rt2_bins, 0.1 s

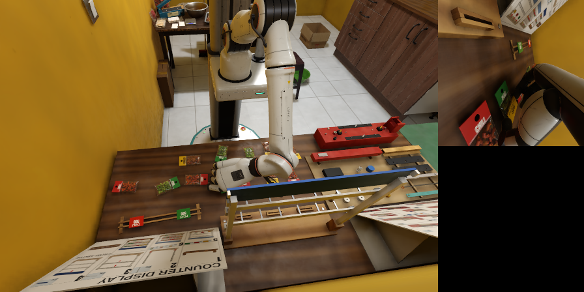R 548 -132 9, -57 -20 -80, 33 -94 0, 28, tips 23 31 159, 23 101 158, 9 62 101, -14 57 90, -30 56 81. Base. Camera 940 -200 743, -60 9 -79, 13 99 1

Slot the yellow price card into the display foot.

0 129 128 133 128 128 128 205 128 128 128 128 128 128 128 128 127 128 129 128 128 128 128 128 128 128
